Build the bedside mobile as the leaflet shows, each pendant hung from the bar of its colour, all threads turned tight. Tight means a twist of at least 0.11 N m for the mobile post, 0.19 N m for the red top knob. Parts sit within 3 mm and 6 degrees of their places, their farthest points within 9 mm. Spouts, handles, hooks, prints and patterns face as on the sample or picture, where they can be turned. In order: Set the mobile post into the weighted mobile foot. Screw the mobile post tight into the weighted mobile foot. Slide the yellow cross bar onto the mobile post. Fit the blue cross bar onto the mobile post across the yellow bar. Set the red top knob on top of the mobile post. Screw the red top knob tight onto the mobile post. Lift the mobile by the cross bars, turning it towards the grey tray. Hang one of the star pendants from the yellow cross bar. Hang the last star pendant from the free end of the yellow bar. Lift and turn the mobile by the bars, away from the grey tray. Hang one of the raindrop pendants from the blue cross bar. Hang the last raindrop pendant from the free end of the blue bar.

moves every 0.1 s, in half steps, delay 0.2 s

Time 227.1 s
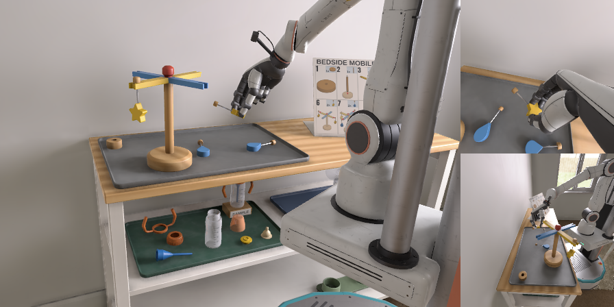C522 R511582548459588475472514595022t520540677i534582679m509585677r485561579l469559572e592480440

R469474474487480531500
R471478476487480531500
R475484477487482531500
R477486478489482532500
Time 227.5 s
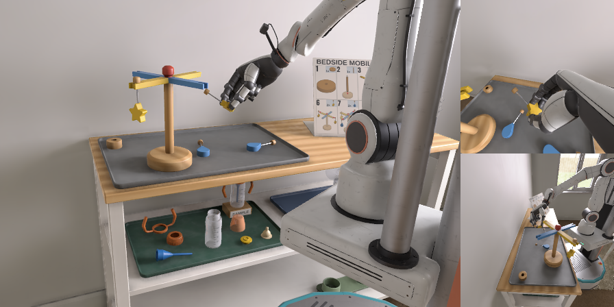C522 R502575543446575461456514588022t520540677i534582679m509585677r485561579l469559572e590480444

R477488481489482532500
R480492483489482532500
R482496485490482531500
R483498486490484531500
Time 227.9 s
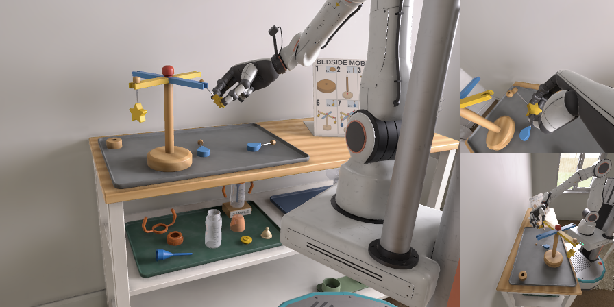C522 R496570538438559448441509581022t520540677i534582679m509585677r485561579l469559572e588480453

R483500486489484532500
R485500487489482532500
R483500486490482534500
R483500486491482532500
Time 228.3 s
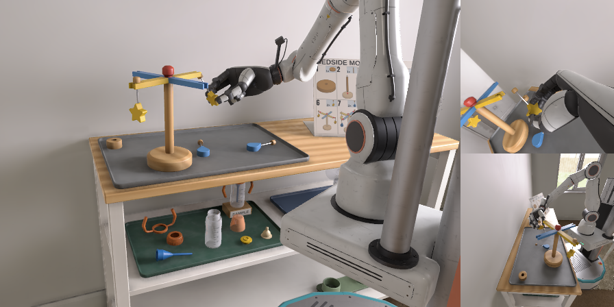C522 R492569535433540437431499572022t520540677i534582679m509585677r485561579l469559572e585483467

R483502486490482531500
R483502486490484531500
R482502485490484531500
R482500485491484529500
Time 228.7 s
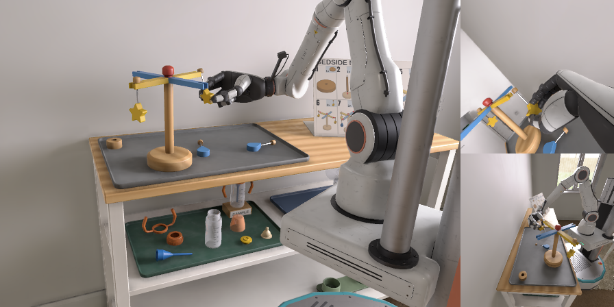C522 R488567533435521427424486563022t520540677i534582679m509585677r485561579l469559572e580489482

R486500488491486524500i498488496m500498500
R491502489493488518500
R494502492495492512500
R498500493496496507500
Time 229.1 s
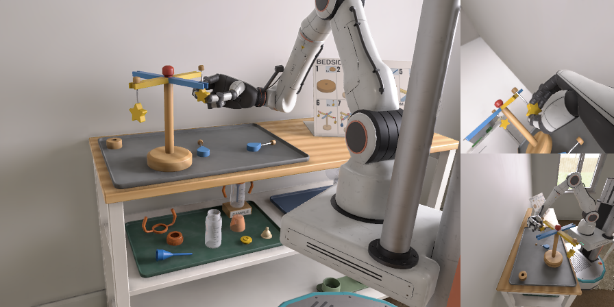C522 R484566530442504419421473555021t520540677i535581679m509585678r485561579l469559572e573498495

hold
hold
hold
hold
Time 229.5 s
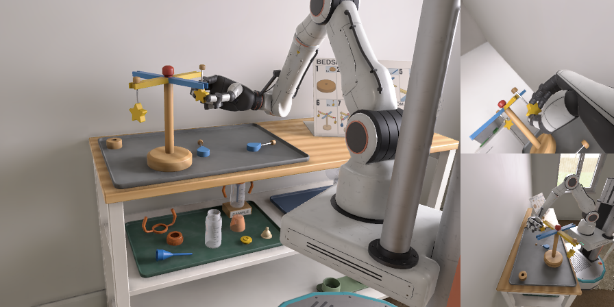C522 R483565530443500418421471555021t520540677i535581679m509585678r485561579l469559572e572499497

R503502497
R501504496
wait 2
Rt504514497i496488496
hold
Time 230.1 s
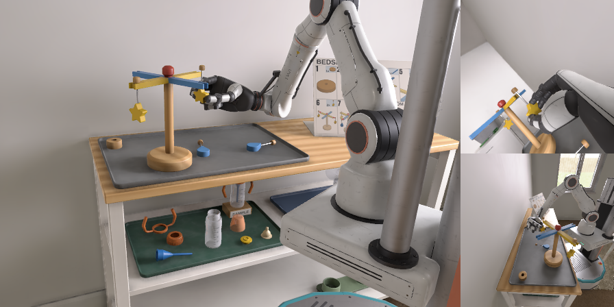C522 R483566530443500418421471555021t520540677i535581679m509585678r485561579l469559572e572500497

hold
R501500493
R499500489
R494500482498502499500
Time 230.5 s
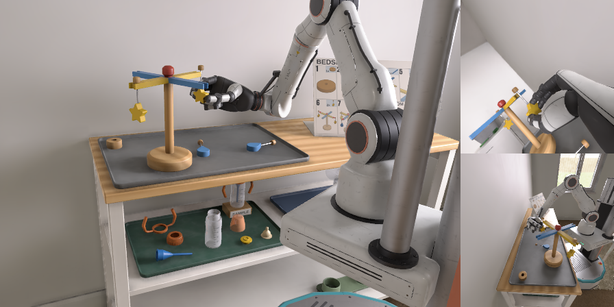C522 R483566530443500418421471555022t521540677i534582679m509585678r485561579l469559572e572500497

R492500478
R491500477500500497500t503511497i498489496m500500499
R490502478t503509498i498490497
R490502481i498489496m501500500
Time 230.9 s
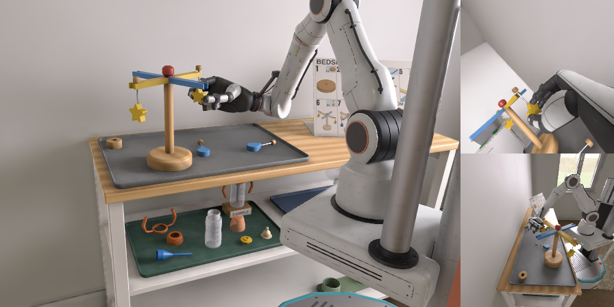C522 R482566527442500418422472556022t521540677i534582679m509585678r485561579l469559572e572498495

R493502484
R498504490
R501504496
R503504497
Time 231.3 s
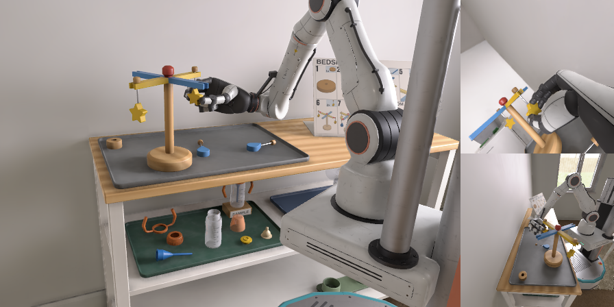C522 R479566523442501418421473555022t521540677i535582679m509585677r485561579l469559572e571497493

hold
hold
R503502497t502509498i497491497
Rt501504499i499496499
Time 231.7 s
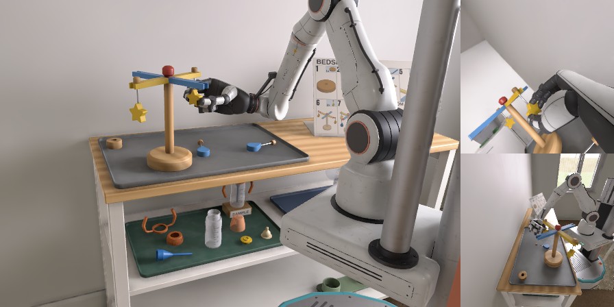C522 R479567523442500418421473555022t521540677i535582679m509585678r485561579l469559572e570498494

Rt500499500i501500500
Ri500501500m500501500
Rt500498500i499502500m500502500
Rt500498500i499502500m500503500
Rt500496500i500503500m500504500
Rt500492500i500513498m500512500r500498506l501497504
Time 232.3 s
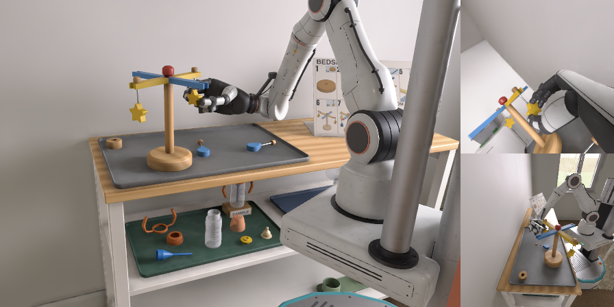C522 R479567523442501418421473555026t521538677i535585680m509587678r485561579l469559572e570498494

Rt500489500i499518498m500518500r500498505l500498504
Rt501494500i498519498r500497509l501498508
Rt501499500i499507500m500504500l501499505
Rt500503500i499499500m500498500r500499507l501500502
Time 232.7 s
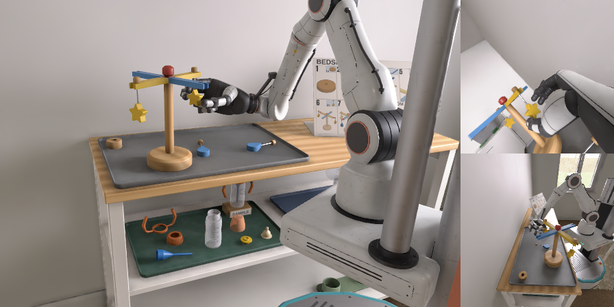C522 R479567523442501418421473555052t521529677i535600678m509603678r485559584l469557576e570498494

Rr500500503l501500502
Ri500498500r500500503l500500502
Rm500499500l500500502
Rl501500502
